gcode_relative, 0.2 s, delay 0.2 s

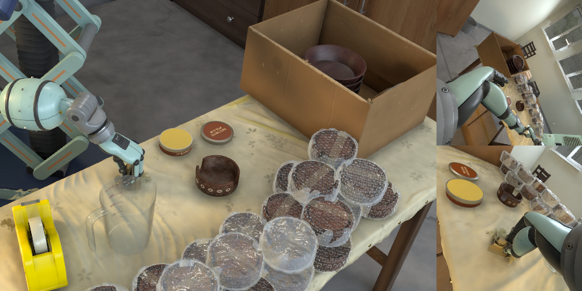R 423 -585 23, 1 0 -100, 99 -14 1, 0, tips 14 36 125, 22 51 126, 3 49 127, -12 47 121. L 442 45 363, 5 -99 -12, -92 -10 39, 96, tips 15 12 123, 21 -106 124, 4 -106 125, -13 -107 122. Camera 630 -1626 1061, 0 75 -66, 99 7 9

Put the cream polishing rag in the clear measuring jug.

T1 G91 G1 X-1.2 Y-2.7 Z17.4 A-4.9 B-2.2 C-1.1 S0.0
